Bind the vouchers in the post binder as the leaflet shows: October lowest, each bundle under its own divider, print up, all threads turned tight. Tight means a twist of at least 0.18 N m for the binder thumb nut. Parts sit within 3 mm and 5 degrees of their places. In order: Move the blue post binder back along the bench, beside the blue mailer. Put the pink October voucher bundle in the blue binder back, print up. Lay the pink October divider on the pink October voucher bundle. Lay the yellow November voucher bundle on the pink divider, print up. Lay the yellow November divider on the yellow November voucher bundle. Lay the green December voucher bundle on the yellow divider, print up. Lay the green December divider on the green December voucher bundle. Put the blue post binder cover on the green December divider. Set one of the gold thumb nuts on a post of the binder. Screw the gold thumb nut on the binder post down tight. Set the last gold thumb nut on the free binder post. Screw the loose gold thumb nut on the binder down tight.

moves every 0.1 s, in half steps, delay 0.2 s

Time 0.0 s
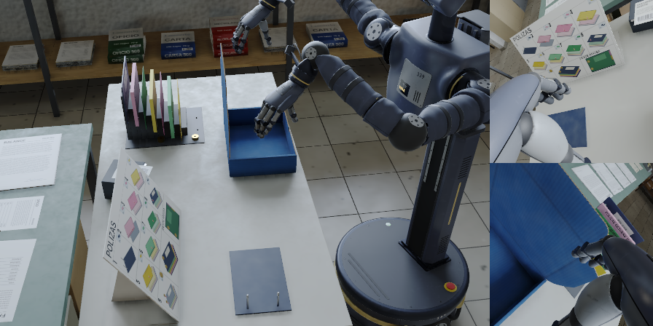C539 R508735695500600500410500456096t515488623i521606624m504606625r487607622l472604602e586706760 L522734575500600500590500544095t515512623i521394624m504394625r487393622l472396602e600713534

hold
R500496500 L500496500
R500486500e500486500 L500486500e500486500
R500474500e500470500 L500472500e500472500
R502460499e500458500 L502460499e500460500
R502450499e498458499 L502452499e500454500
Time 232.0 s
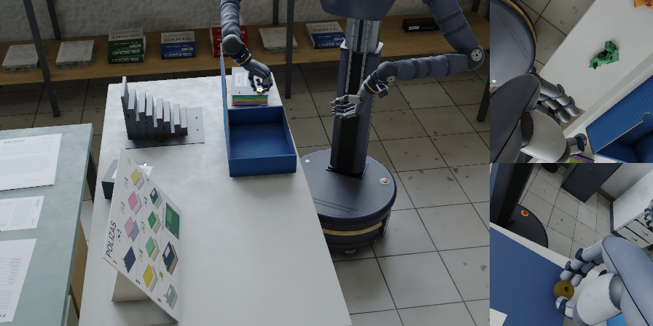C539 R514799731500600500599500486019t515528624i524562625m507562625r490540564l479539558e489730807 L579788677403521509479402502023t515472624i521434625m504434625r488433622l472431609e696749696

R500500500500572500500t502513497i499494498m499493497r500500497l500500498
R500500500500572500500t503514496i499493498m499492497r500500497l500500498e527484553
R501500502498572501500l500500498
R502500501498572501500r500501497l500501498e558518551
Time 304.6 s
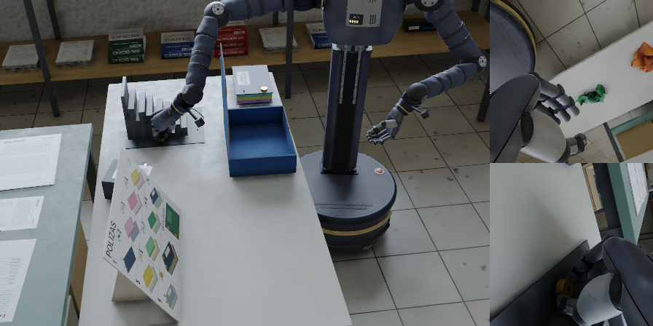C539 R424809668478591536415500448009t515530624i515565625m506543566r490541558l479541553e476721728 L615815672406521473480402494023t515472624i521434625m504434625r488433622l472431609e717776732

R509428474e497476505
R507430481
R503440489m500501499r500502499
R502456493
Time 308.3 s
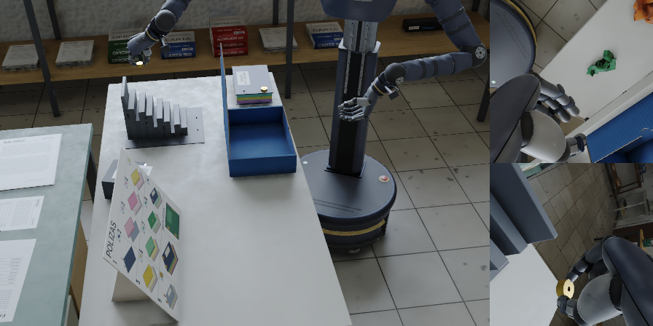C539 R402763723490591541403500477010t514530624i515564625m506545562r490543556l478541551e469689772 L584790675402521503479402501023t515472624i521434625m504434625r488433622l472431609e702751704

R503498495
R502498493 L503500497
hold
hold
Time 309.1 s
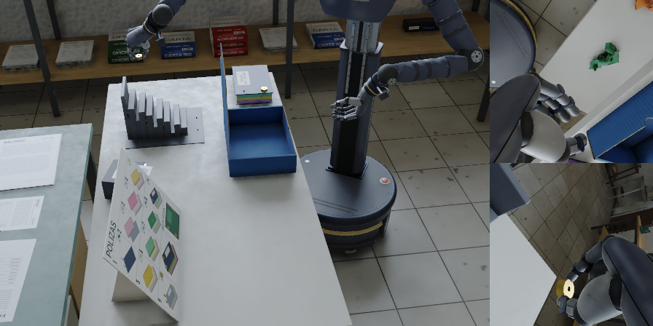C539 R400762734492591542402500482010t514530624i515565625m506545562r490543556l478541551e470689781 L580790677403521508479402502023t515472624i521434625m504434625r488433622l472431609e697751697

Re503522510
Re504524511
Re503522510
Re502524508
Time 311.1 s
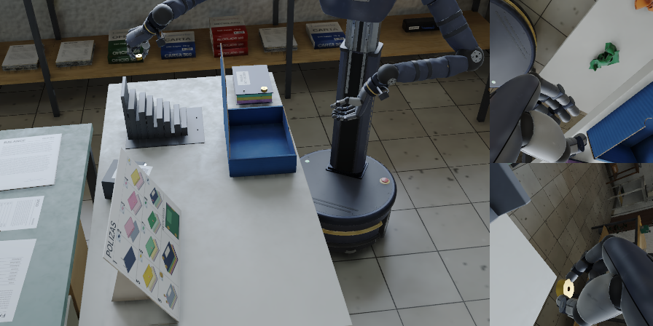C539 R400762734493591542402500482010t515530624i515565625m506545562r490543556l478541551e474713785 L580790677403521508479402502023t515472624i521434625m504434625r488433622l472431609e697751697

Re514534490
R502500501
hold
hold
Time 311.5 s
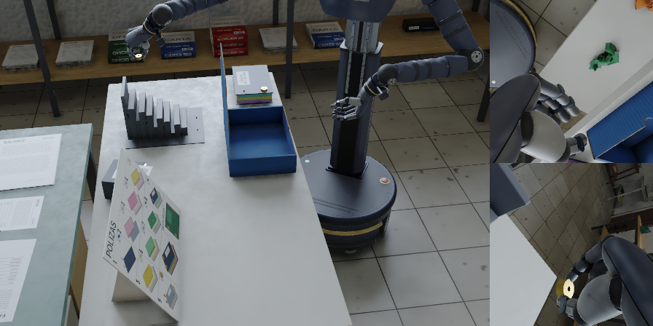C539 R400763734493591541402500482010t514530624i515565625m506545562r490543556l478541551e476721783 L580790676403521508479402502023t515472624i521434625m504434625r488433622l472431609e697751697

hold
R502498499497492497500
R504498499493482492500
R508498500492474488500
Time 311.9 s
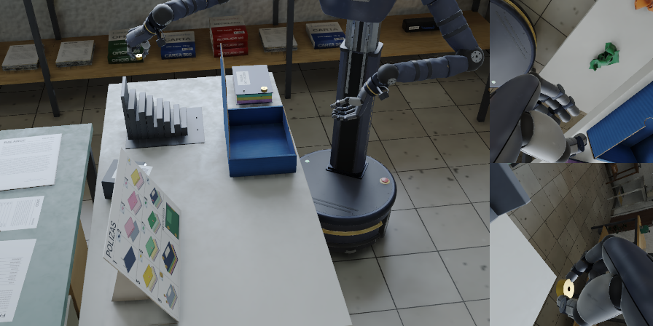C539 R400763734492591541402500481010t514530624i515565625m506545562r490543556l478541551e477721783 L580790676403521508479402502023t515472624i521434625m504434625r488433622l472431609e697751697

R512500498491470486500
R517504495490466488500
R520508492489464491500
R526512490489464493500
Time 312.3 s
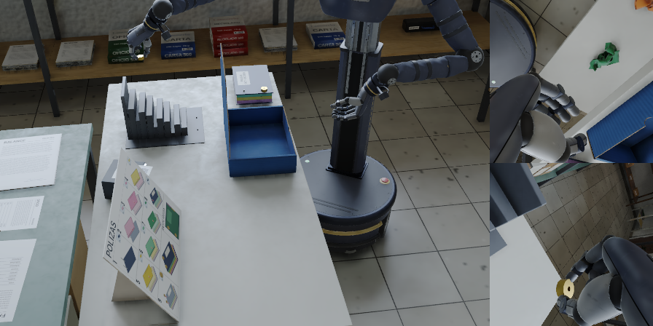C539 R402763733493593535408507462010t514530624i515565625m506545562r490543556l478541551e476719789 L580790677403521508479402502023t515472624i521434625m504434625r488433622l472431609e697751697

R531516491490464495500
R539520490493464496500
R546522492494462500500
R555524494494462502500
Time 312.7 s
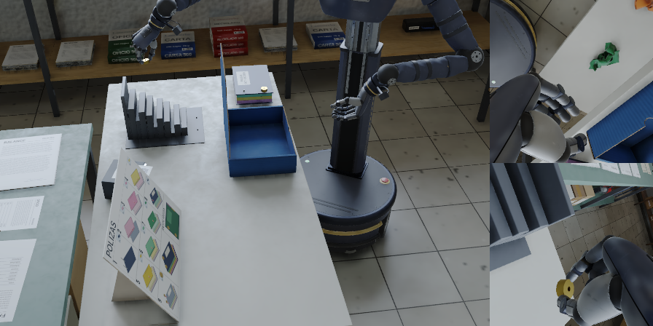C539 R408766731489596526422508438010t514530624i515565625m506545562r490543556l478541551e477716798 L580790676403521508479402502023t515472624i521434625m504434625r488433622l472431609e697751697

R565526495494464502500e518484551
R577526497494464502500e524500551
R586526501497462503500
R593524503497462505500t502515496
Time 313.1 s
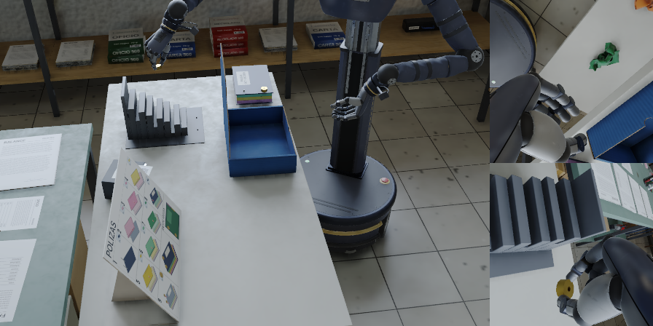C539 R422772729481597517445503417010t514530624i515565625m506545562r490543556l478541551e481712812 L580790676403521508479402502023t515472624i521434625m504434625r488433622l472431609e697751697

R597522504498462507500
R602522506500462506500
R606520505500464506500
R608518504500464506500
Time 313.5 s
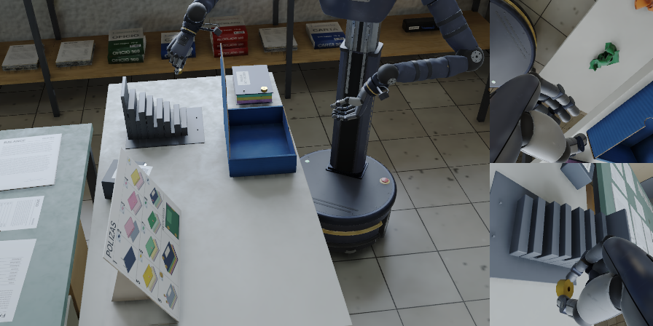C539 R440776730473596509467500406010t515530624i515565625m506545562r490543556l478541551e488716820 L580790677403521508479402502023t515472624i521434625m504434625r488433622l472431609e697751697

R610518504500462506500
R610518504502462506500
R610520504502462508500e528494531
R608520504500464508500e525492526
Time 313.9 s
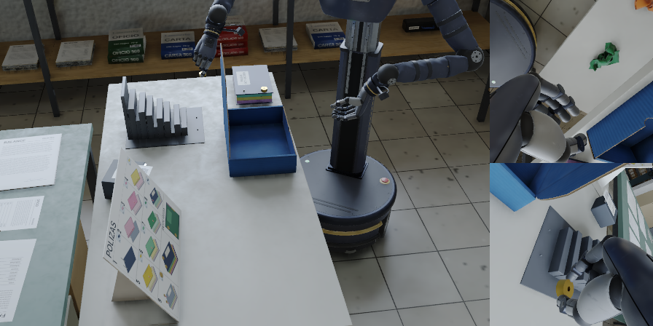C539 R463780731466594501494499400010t515530624i515565625m506545562r490543556l478541551e497720830 L580790676403521508479402502023t515472624i521434625m504434625r488433622l472431609e697751697

R606522505500464506500e524494522
R602524504500464506500e518496518
R594526505500466506500e516500512
R566532503499476504500
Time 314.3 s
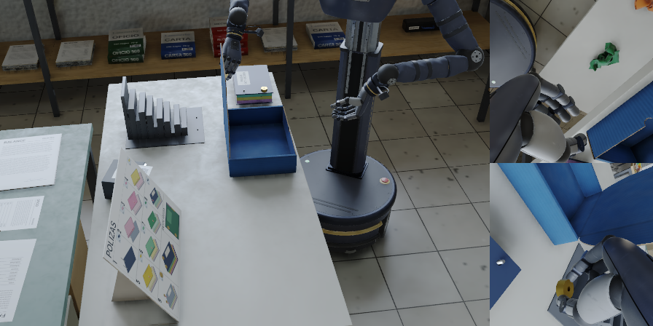C539 R486784732461592491521500402010t515530624i515565625m506545562r490543556l478541551e503719835 L580790676403521508479402502023t515472624i521434625m504434625r488433622l472431609e697751697

R536536501498486501500
R515526500
hold
hold
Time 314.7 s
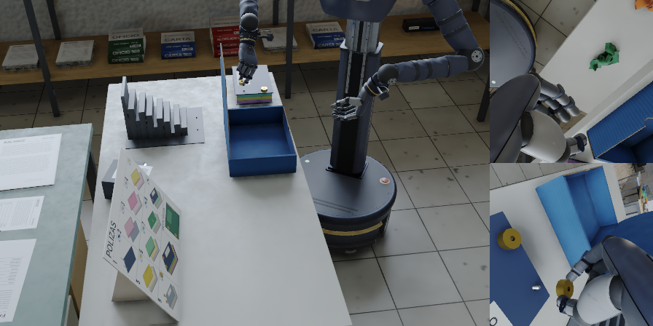C539 R498791732460590484536500407010t515530624i515565625m506545562r490543556l478541551e506721837 L580790676403521508479402502023t515472624i521434625m504434625r488433622l472431609e697751697

hold
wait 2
R498500501
R496500501
hold
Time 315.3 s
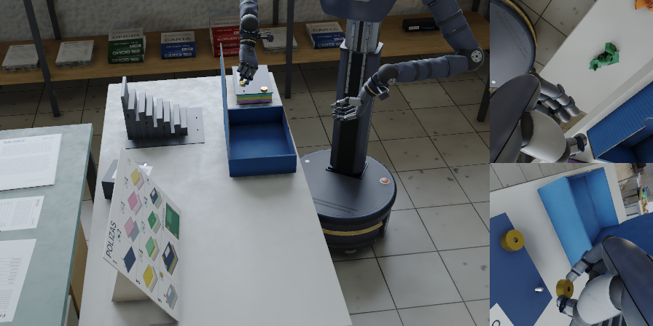C539 R498791732461591484536500407010t515530624i515565625m506545562r490543556l478541551e506721837 L580790677403521508479402502023t515472624i521434625m504434625r488433622l472431609e697751697

hold
hold
R508516506
R512530511
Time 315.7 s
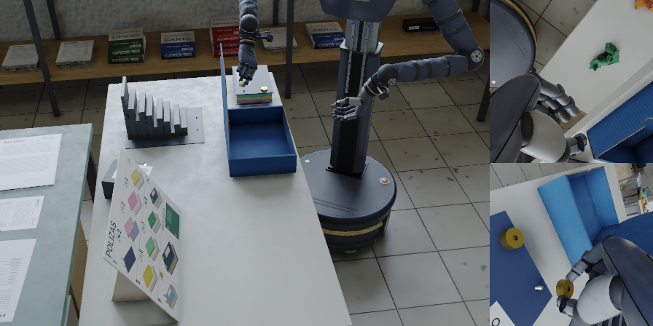C539 R498791732461591484536500407010t515530624i515565625m506545562r490543556l478541551e506721837 L580790676403521508479402502023t515472624i521434625m504434625r488433622l472431609e697751697

R509532510
R506526506
R503520503
R501514502
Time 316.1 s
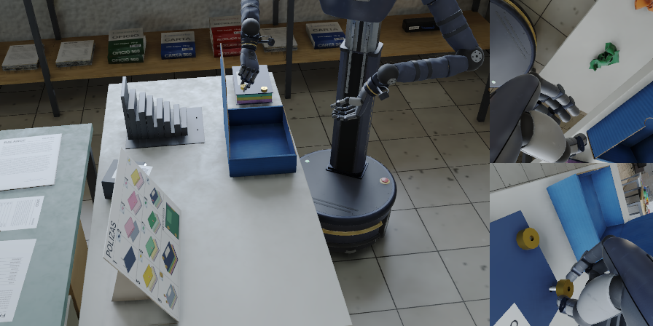C539 R499797734461591484536500407010t515530624i515565625m506545562r490543556l478541551e509723837 L580790677403521508479402502023t515472624i521434625m504434625r488433622l472431609e697751697

R500508500
hold
hold
R502500499500516500500
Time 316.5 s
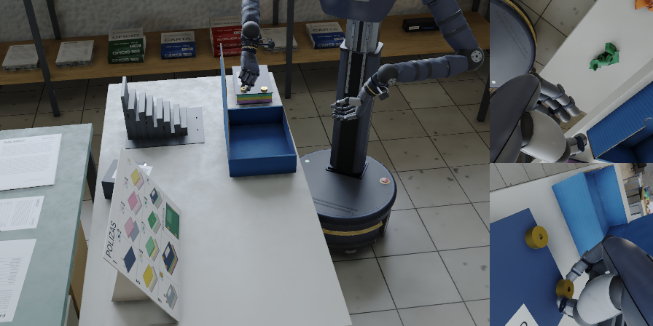C539 R499799734461591484536500407010t515530624i515564625m506545562r490543556l478541551e510725837 L580790677403521508479402502023t515472624i521434625m504434625r488433622l472431609e697751697

R501500498500532500500
R501500498500540500500
R501500498502540501500
R501500498502540499500
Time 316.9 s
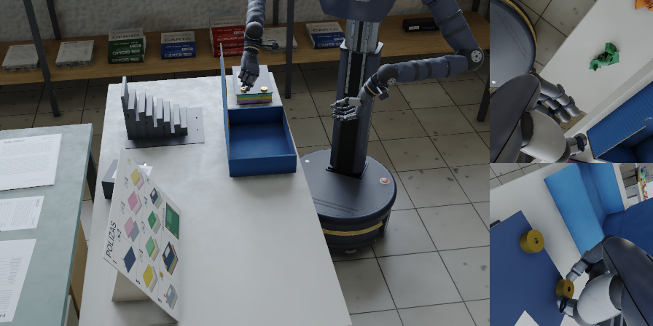C539 R499799734459591490522499402010t514530624i515564625m506545562r490543556l478541551e518731838 L580790677403521508479402502023t515472624i521434625m504434625r488433622l472431609e697751697

R499500498500540500500
R499500498500540500500
R499500498501538502500
R499500498501538502500
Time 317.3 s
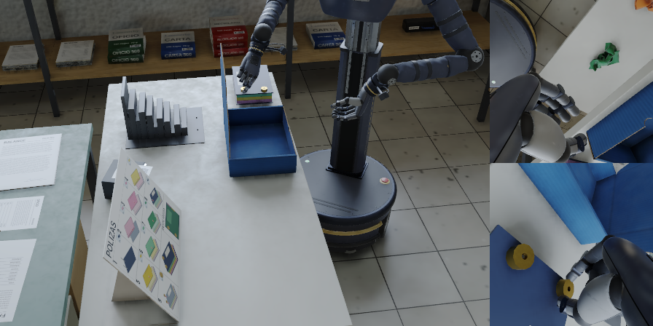C539 R499799734459591505488500401010t514530624i515565625m506545562r490543556l478541551e543749832 L580790676403521508479402502023t515472624i521434625m504434625r488433622l472431609e697751697

R499502498500540500500e561538454
R499502498500540500500e532528461
R499500498502538499500e511522467
R498500499502538499500e499520469
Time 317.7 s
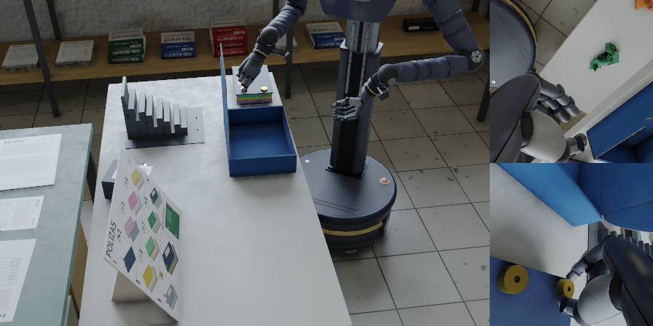C539 R499800734461591516460499408010t514530624i515565625m506545562r490543556l478541551e555757823 L580790676403521508479402502023t515472624i521434625m504434625r488433622l472431609e697751697

R498500499501540502500e491520469
R498500501501540502500e484518469
R498500501500536500500t502511497i502488496e479516471
R498500501500522500500t501503499i501496499e476508482
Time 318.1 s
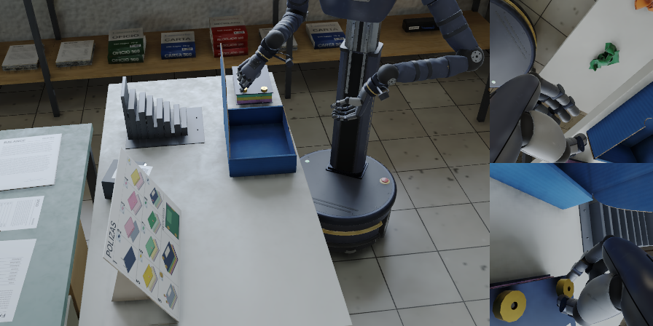C539 R499800733466591526438500421010t515530624i515565625m506545562r490543556l478541551e555760818 L580790676403521508479402502023t515472624i521434625m504434625r488433622l472431609e697751697

R499500502502508499500t500499500i500501500e478502496
R501500502t500498500i500502500e486498502
R500500500500500500500t500496500i500503500e494500502
R500500500t500495500i500503500
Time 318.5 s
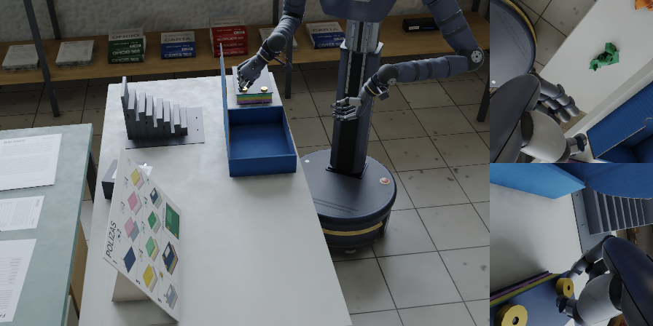C539 R499799734471591531428500430012t515529624i515568626m506545562r490543556l478541551e550762814 L580790676403521508479402502023t515472624i521434625m504434625r488433622l472431609e697751697

Rt500491500i500507500m500499505r500498503l500499502
Ri500505500m500498507r500497504l501498506
Rm500499508r500499505
Rm500500506r500499503l500499502
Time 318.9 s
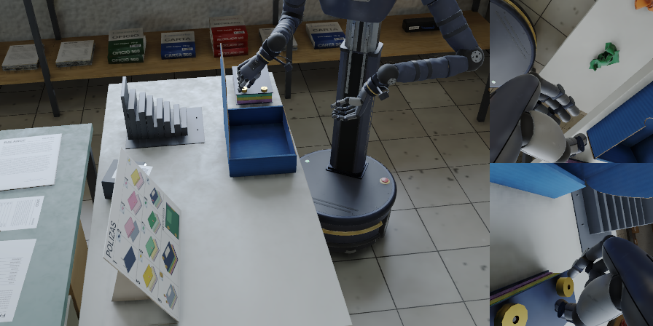C539 R499800734470591530428500430023t515521624i515574626m506544567r490541558l478540554e550762814 L580790677403521508479402502023t515472624i521434625m504434625r488433622l472431609e697751697

Rm500500505r500500502l500500502
Rr500500502
Rr500500502
Rr500500502l500500502
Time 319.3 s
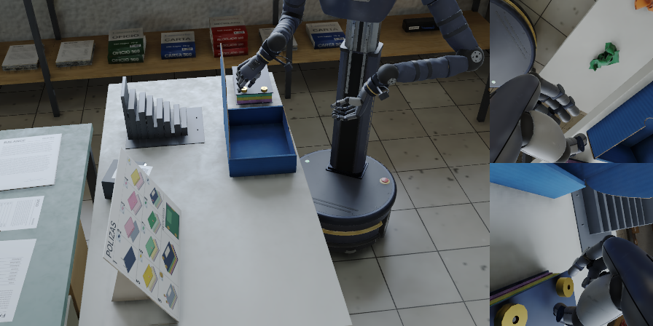C539 R499800734470591530428500430025t515519624i515574625m506543574r490541562l478539558e550762814 L580790676403521508479402502023t515472624i521434625m504434625r488433622l472431609e697751697

R500496500t500496500i500504500r500500502
R500486500497498497500t500489500i500511500r500500502
R498478501493498492500r500500502
R497480503487496485500l501500500
R495484506481494481500
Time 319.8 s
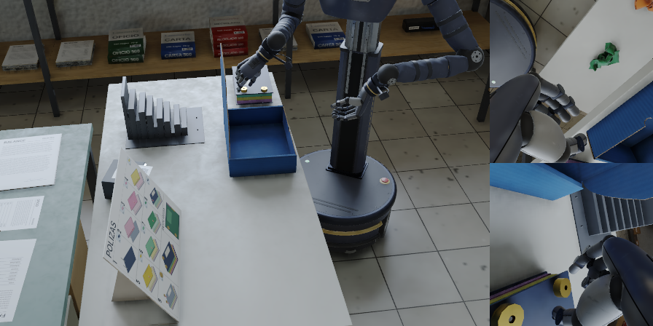C539 R499798734472592529429500430035t515513624i515581626m506543574r490540565l478539559e550761815 L580790676403521508479402502023t515472624i521434625m504434625r488433622l472431609e697751697

R495488506478492477500
R495490506478492477500
R497488503478494477500
R497490503481494479500
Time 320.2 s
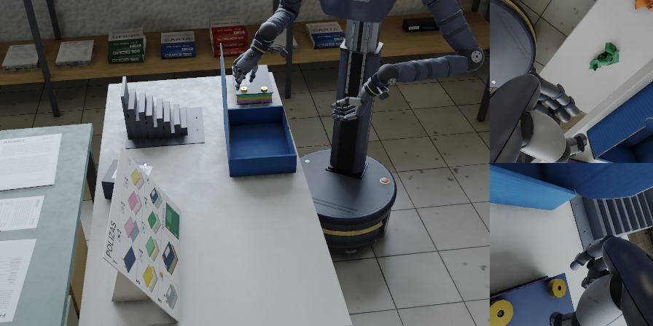C539 R499795734485598515432501426041t515508624i515585626m506543574r490540566l479539559e546758820 L580790677403521508479402502023t515472624i521434625m504434625r488433622l472431609e697751697

R497492503485494484500
R497494503488496489500
R499498502494498494500
R500500500497500497500
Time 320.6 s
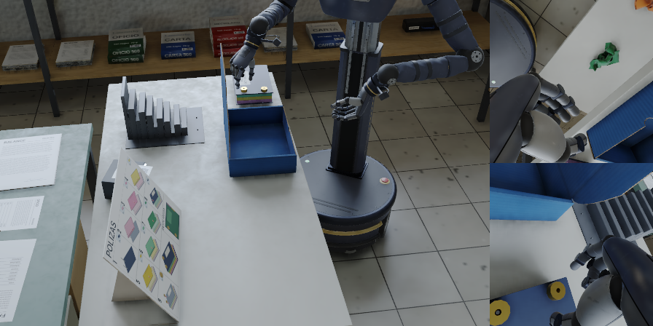C539 R499793734498600502436501423041t515508624i515585626m506543574r490540566l479539559e542753827 L580790676403521508479402502023t515472624i521434625m504434625r488433622l472431609e697751697

hold
hold
hold
Rt500498500i501503500m500500504
Rt500492501i503510501m499502521
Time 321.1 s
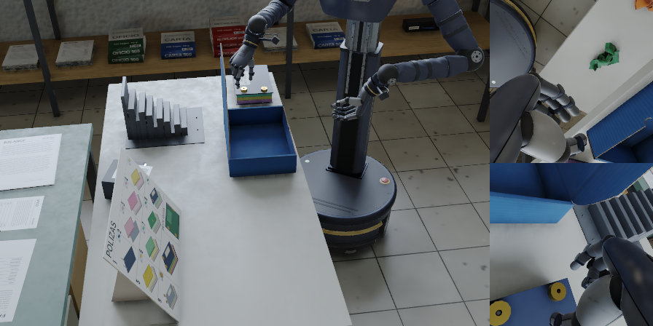C539 R499793734501600500436500423041t515508624i515585626m506543574r490540566l479539559e542752828 L580790676403521508479402502023t515472624i521434625m504434625r488433622l472431609e697751697

Rt500485500i505513500m498522542
Rt500483499i506516499m500555545
Rt500488498i506511498m501554528
Rm502540508
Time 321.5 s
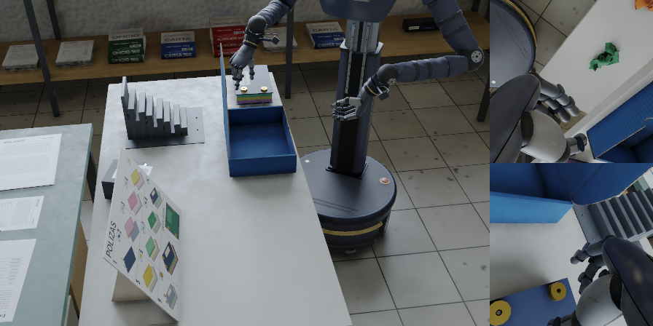C539 R499793734501600500436500423063t515497625i519597626m505553608r490540566l479539559e542752828 L580790676403521508479402502023t515472624i521434625m504434625r488433622l472431609e697751697

Rm501518500
hold
hold
hold
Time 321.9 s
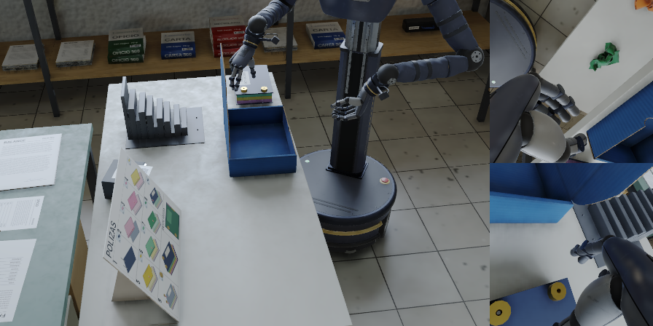C539 R499793734501600500436500423096t515488623i524606624m506605626r490540566l479539559e542752828 L580790677403521508479402502023t515472624i521434625m504434625r488433622l472431609e697751697

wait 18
R496504499500490500500t500508501i500494501m500497499
R491512499499480498500t500517501i500485501m500488499
R487518498499472496500t500516501i500486501m500488500
R482520497498466494500t500513500i500488500m500487500
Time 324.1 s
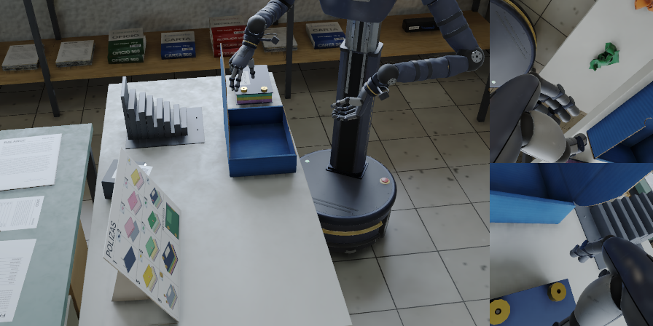C539 R498793734501600500440500420095t515493624i524602625m506604625r490540566l479539559e540751829 L580790676403521508479402502023t515472624i521434625m504434625r488433622l472431609e697751697

R482520497496464495500t500514500i500489500m500487500
R484520496496464495500t500514500i500489500m500488500
R487518498498464494500t500514500i500489500m500488500
R487514498498462494500i500488500m500488500
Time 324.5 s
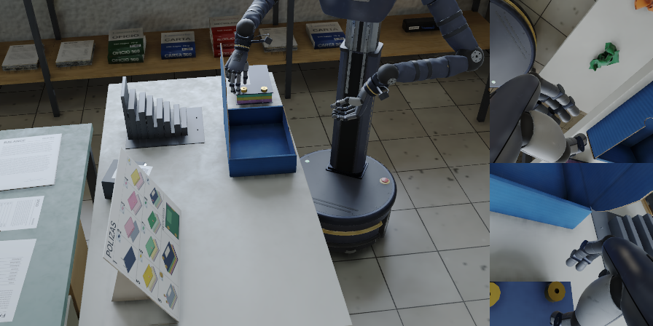C539 R495798733504600499461501408059t515512624i524584626m506587625r490540566l479539559e527744832 L580790677403521508479402502023t515472624i521434625m504434625r488433622l472431609e697751697

R489512499499462496500t500502500i500495500m500489500
R492512500499462496500t500501500i500495500m500495500
R494510500499462496500t500499500m500501500
R494510502499462496500t499505499i500495499m500499499r500500499l500500499
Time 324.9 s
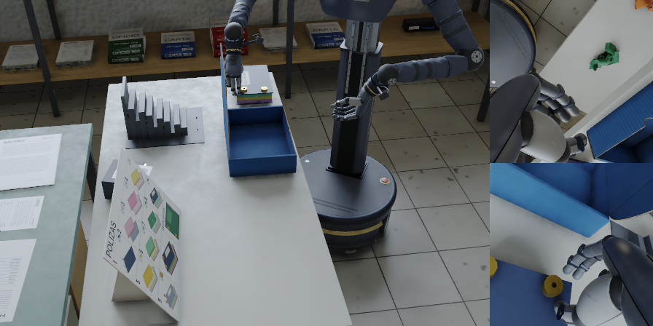C539 R493801733507600500489501401036t515521624i524573626m506573625r490540566l479539559e510733832 L580790676403521508479402502023t515472624i521434625m504434625r488433622l472431609e697751697

R494512502499462496500t498511498i499493499m500495499r500500497l500500497
R494512502498462499500t497515497i499493498m500493498
R496510501498462499500r500500497l501500497
R501508502498462499500t494495501i501506501m500502501r500500502l500500502
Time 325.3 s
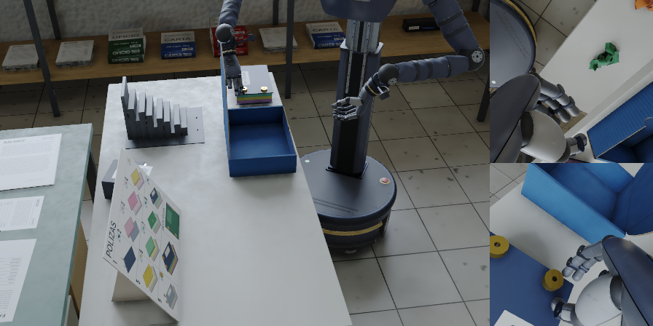C539 R492801733509600503517501401029t520525623i523566625m506570624r490540564l479539558e497724827 L580790677403521508479402502023t515472624i521434625m504434625r488433622l472431609e697751697

R502504501498462499500t494489503m500504502r500500502l500500502
R507500502498462499500t495485503i501509502
R508498506498462499500t496487503r500500502l500500501
R508496506498460499500t497489501i500501500l500500501
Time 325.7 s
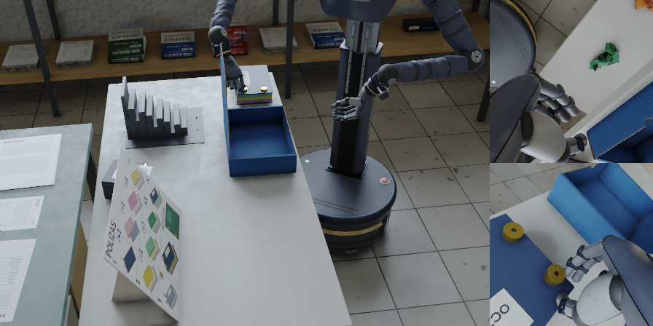C539 R492801733509600503543499410026t516529623i524570625m506570625r490540565l479539558e493723823 L580790676403521508479402502023t515472624i521434625m504434625r488433622l472431609e697751697

R510492505498460499500t498493501i500499500r500500501
R512490505496462501500t500499500i500496500
R514486506496462501500t502504499i500495499
R514486506498462501500t502506499i500494499
